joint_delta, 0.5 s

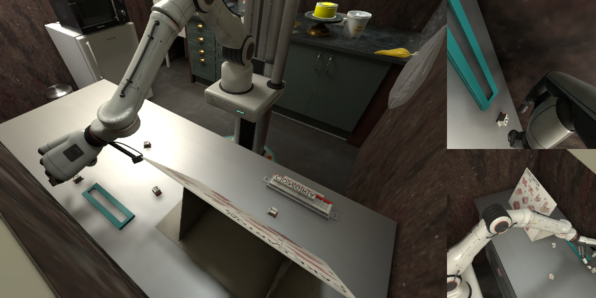R joints -3 42 87 -95 41 44, 815 -134 58, 4 -70 -72, 100 1 4, 25, tips 22 34 176, 22 99 178, 9 62 105, -14 57 94, -30 55 85. Torso joints 512. Base. Camera 869 496 585, -57 -40 -72, -58 81 1

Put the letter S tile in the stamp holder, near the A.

R499502504484501517501t500499500i500501500m500500500r500500499l500500500 B500500500
